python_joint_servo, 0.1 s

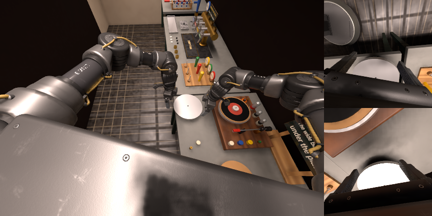R joints 78 18 -114 73 -54 1 57, 563 -156 70, 0 13 -99, -100 1 0, 110. L joints 80 8 -111 72 -60 1 63, 549 70 96, -2 -11 -99, 100 -4 -1, 110. Torso joints 873. Base. Camera 115 17 751, 47 12 -87, 25 -97 0
right.servo_j([1.362, 0.307, -1.987, 1.270, -0.947, 0.013, 0.997])
right.gripper.move(0.110)
left.servo_j([1.391, 0.132, -1.945, 1.252, -1.047, 0.009, 1.103])
left.gripper.move(0.110)
torso.move(0.873)
base.move(0.000, 0.000, 0.000)

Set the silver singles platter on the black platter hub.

right.servo_j([1.363, 0.305, -1.987, 1.270, -0.949, 0.011, 0.999])
left.servo_j([1.345, 0.057, -1.956, 1.097, -1.013, 0.033, 1.064])
